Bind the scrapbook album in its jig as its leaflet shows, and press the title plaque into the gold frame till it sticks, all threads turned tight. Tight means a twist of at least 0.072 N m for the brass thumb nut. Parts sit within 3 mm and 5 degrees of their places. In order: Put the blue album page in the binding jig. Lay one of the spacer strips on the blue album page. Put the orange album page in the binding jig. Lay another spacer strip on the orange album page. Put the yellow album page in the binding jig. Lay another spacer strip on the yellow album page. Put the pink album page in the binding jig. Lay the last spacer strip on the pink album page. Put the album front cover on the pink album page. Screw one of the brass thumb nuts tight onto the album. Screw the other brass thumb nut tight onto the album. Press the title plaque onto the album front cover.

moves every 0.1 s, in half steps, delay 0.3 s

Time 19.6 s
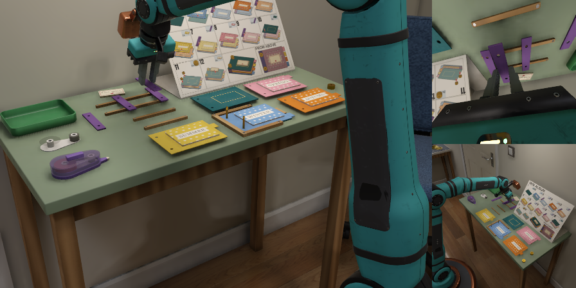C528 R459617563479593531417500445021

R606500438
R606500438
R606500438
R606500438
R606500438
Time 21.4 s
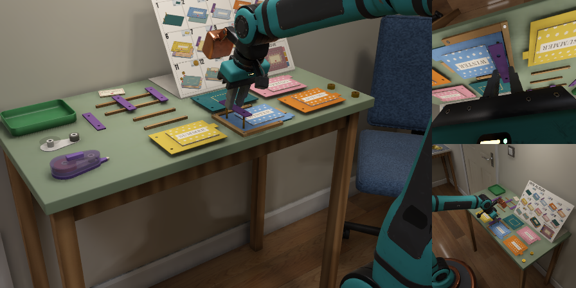C528 R511622533480593531417500445021

R498508496
R500506496
R504502498
R504502502
hold
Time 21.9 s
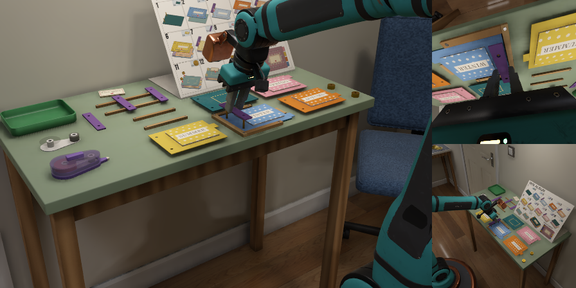C528 R511624533480593531417500445021

R500502502
R500502498
R500506496
R500508496
R500512498
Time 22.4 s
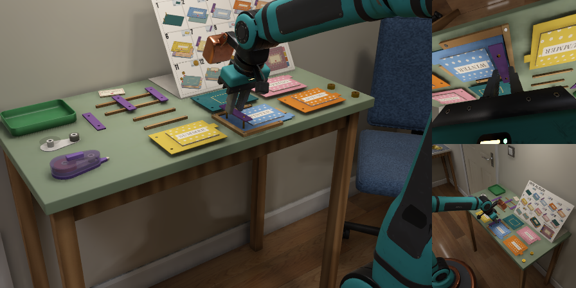C528 R511625533480593531417500445021

R502512500
R502512500
R502512498
R500512498
R500510500
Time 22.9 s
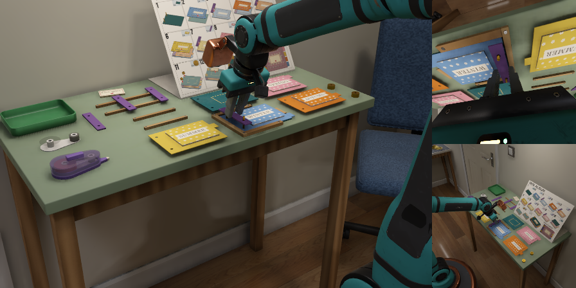C528 R511627533480593531417500445021

R500506498
R502502496
hold
R502498500
hold
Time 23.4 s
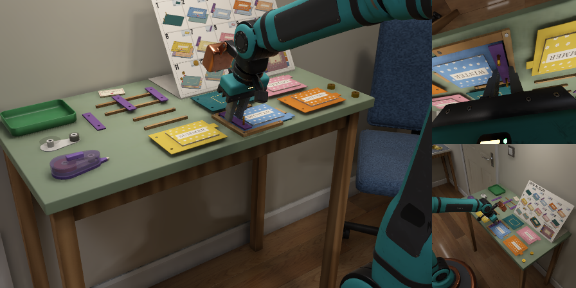C528 R511630533480593531417500445021

hold
hold
R500498498500500500510
R500498498500500500507
R500496498
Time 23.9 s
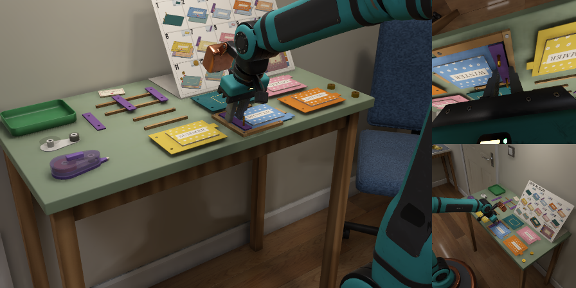C528 R511630533480593531417500445021

R502478498
R504456500
R519438511
R539434524500500500540
R567450542500500500540
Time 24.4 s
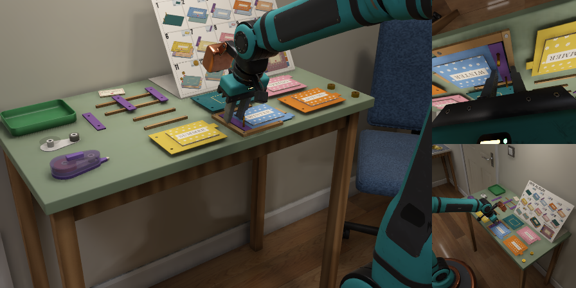C528 R511628533480593531417500445028

R589474555498500498540
R604494566498500498540
R608502568498500498528
R608502570
R608500568
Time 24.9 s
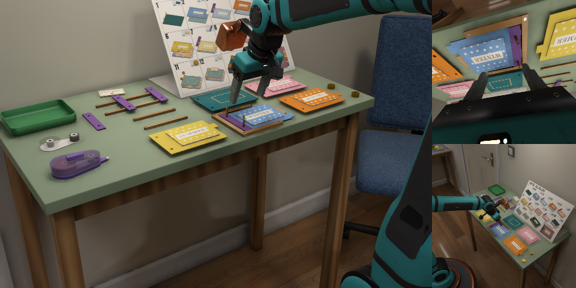C528 R524618541480593530417500445093

R608500568500502496500
R610502568498502496500
R606504568
R602506564498500498500
R581516549
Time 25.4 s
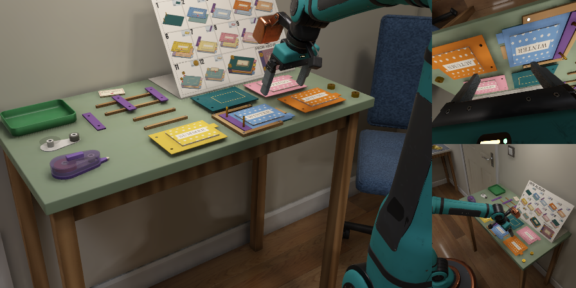C528 R548618557480594529417499445110

R554526533
R527522516
hold
hold
hold
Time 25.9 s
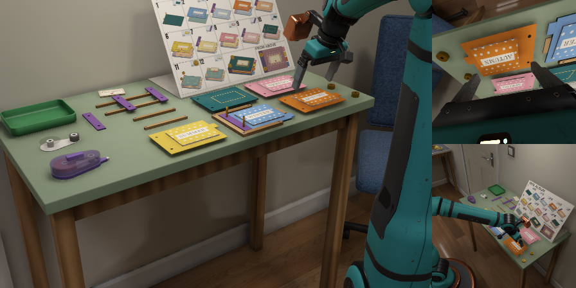C528 R566622568481594527417499445110

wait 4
R500498496
hold
hold
hold
R500512498
R500526498
R500534498
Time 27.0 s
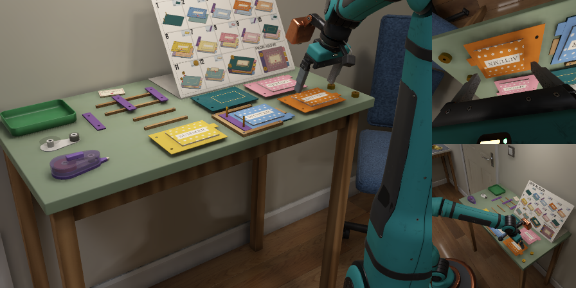C528 R567623569481594527417500445110

R500532498
R500520498
hold
hold
R500498498500500498500
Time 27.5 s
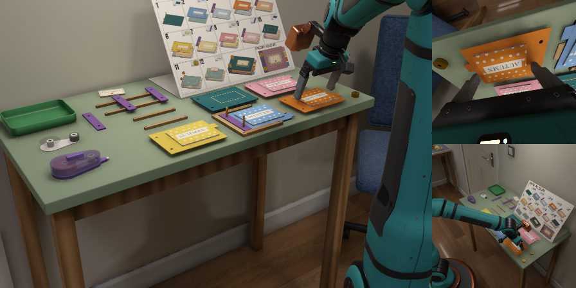C528 R567629569481594527417500445110

hold
hold
R500498498500500500478
hold
hold
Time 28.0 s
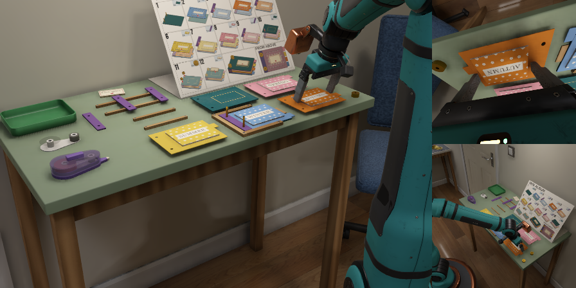C528 R567630569482595527417500445110

hold
R500494498
R500478498
R500458496
R489438491
R477430481
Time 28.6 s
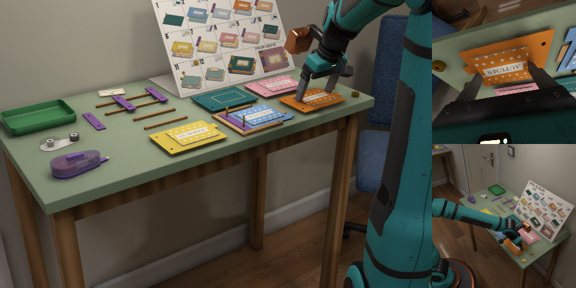C528 R566630569482595527417500445099

R450446465
R425468448
R408488439
R404496434
R404500434
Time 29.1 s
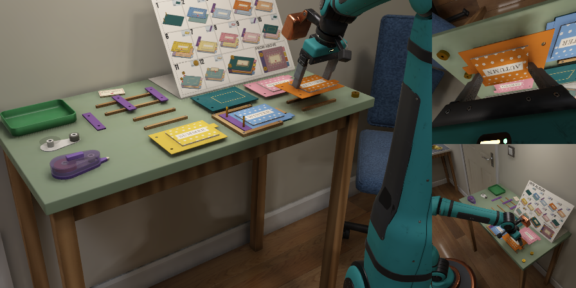C528 R561618565482595527417500445099

R402502434
R404502436
R410506439
R433514454
R456522469
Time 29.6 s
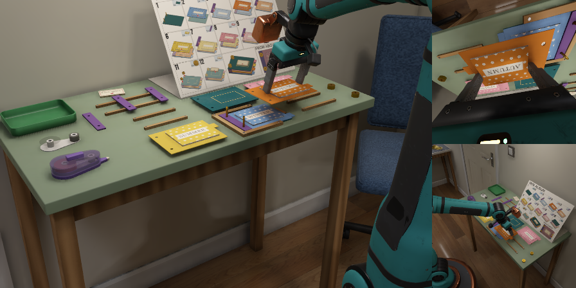C528 R539618551483595527417501445099

R479518483
hold
hold
hold
hold
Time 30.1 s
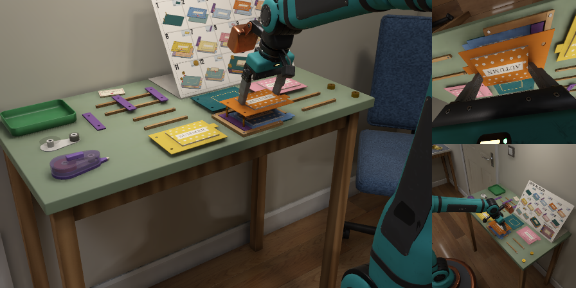C528 R527621543482595527417500445099

hold
R500500500
R500504500
R500508500
R498510498
R498508496
R500504498
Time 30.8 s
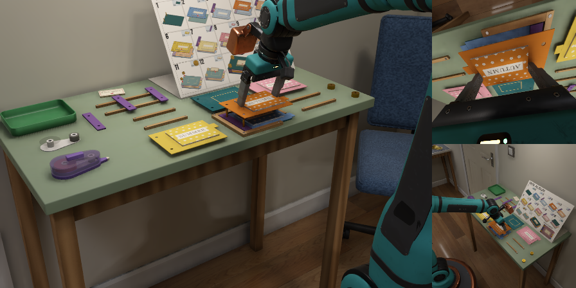C528 R527622543482595527417500445099

R504502498
R504502500
R502502502
R500502500
R500502498
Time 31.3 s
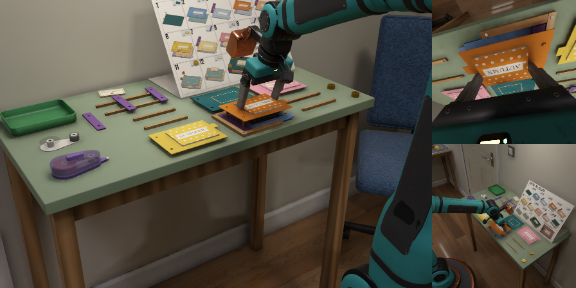C528 R527624543482595527417500445099

R500504496
R500508498
R500510498
R500510500
R502510498
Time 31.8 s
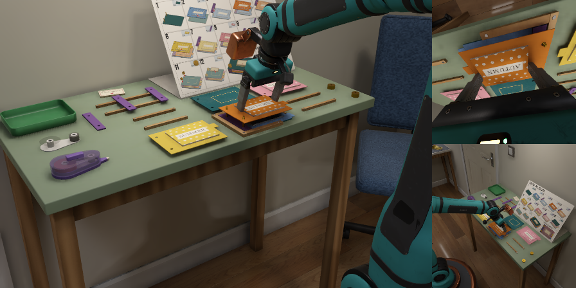C528 R526626543482595527417500445099

R502510498
R502512498
R500512498
hold
hold
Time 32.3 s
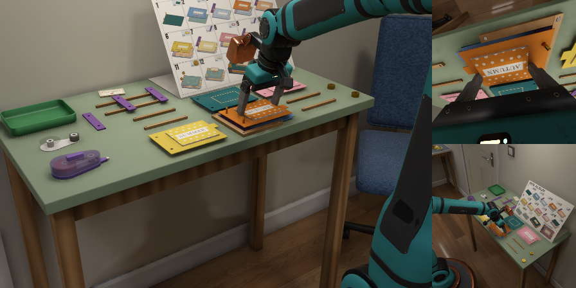C528 R527628543482595527417500445099

hold
R502498500500500500510
R502498500500500500507
hold
hold
R500494498
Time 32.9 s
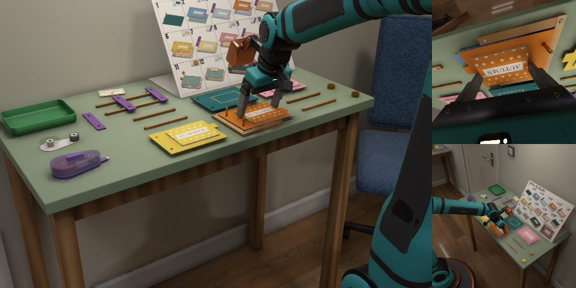C528 R527630543482595527417500445108

R500478498
R498456498
R482436503504500502500
R461426512506502504460
R427434522512502507460
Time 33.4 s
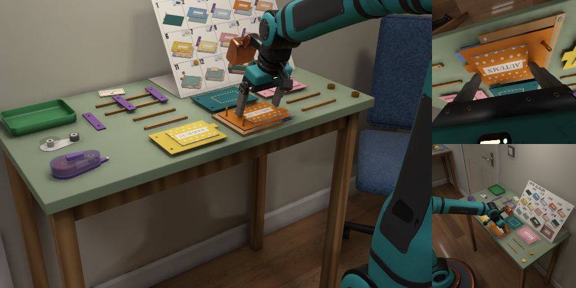C528 R526627543482595527417500445106

R402448530517504511460
R386460535519504513464
R380462537519504513500
R380462537521504515500
R380464537521502515500
